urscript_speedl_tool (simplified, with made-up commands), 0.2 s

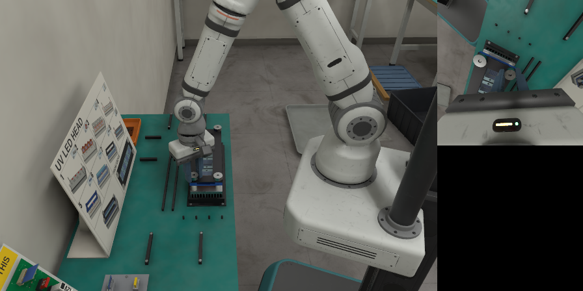R -73 702 776, 0 100 0, -85 0 -53, 23. Base. Camera 1600, 0 61 79, 100 1 0

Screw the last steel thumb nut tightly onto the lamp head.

speedl(in_tool([0.000, 0.000, 0.000, 0.00, 0.00, 2.28]), a=5)
rq_move(255)
set_base([0.000, 0.000, 0.00])
